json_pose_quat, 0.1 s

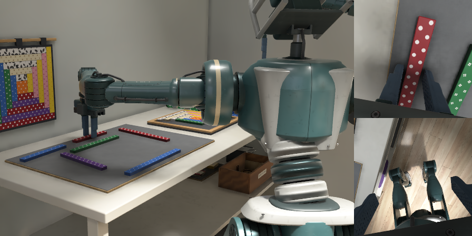R 349 -47 312, 0 0 -100, 0 -100 0, 110. L 378 625 26, 1 1 -100, -58 -82 -1, 30. Base. Camera -1075 347 419, 97 -2 -22, -2 -100 1
{"right": {"position": [0.349, -0.047, 0.312], "rotation": [0.000, -1.000, 0.000, 0.000], "gripper": 0.110}, "left": {"position": [0.378, 0.625, 0.026], "rotation": [0.006, -0.953, 0.303, -0.002], "gripper": 0.030}, "base": [0.000, 0.000, 0.000]}

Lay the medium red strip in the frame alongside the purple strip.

{"left": {"gripper": 0.017}}
